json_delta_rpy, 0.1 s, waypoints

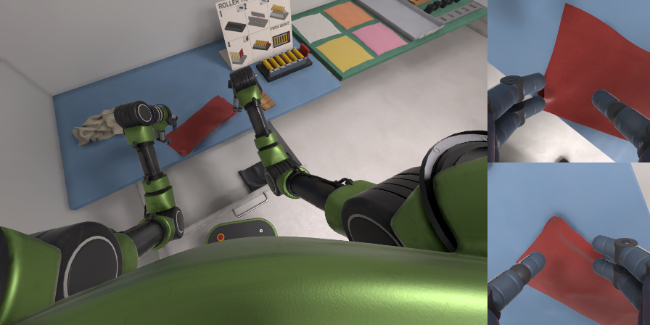R 682 -66 895, 15 10 -98, -98 14 -13, 42, tips 0 -30 146, 12 29 147, -12 29 147. L 553 231 899, 8 6 -99, 86 -52 4, 42, tips 0 30 145, 12 -29 147, -12 -29 147. Base. Head -9 66. Camera 93 -8 1544, 40 -6 -91, -15 -99 0

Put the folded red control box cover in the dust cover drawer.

{"right": {"position": {"x": -7.6, "y": 0.3, "z": 22.0}, "rotation": {"roll": -1.7, "pitch": 4.2, "yaw": -6.6}, "grip": 0.35, "thumb": {"thumb_x": 0.0, "thumb_y": -0.6, "thumb_z": 0.0}, "index": {"index_x": 0.0, "index_y": 1.0, "index_z": 0.0}, "middle": {"middle_x": 0.0, "middle_y": 0.6, "middle_z": 0.0}}, "left": {"position": {"x": 19.8, "y": 11.6, "z": 18.0}, "rotation": {"roll": -0.9, "pitch": 1.7, "yaw": -5.0}, "grip": 0.34, "thumb": {"thumb_x": 0.0, "thumb_y": 0.6, "thumb_z": 0.0}, "index": {"index_x": 0.0, "index_y": -0.7, "index_z": 0.0}, "middle": {"middle_x": 0.0, "middle_y": -0.7, "middle_z": 0.0}}, "base": {"forward": -0.7, "left": 0.4, "turn_left": 0.0}, "head": {"pan": 0.5, "tilt": -0.1}}
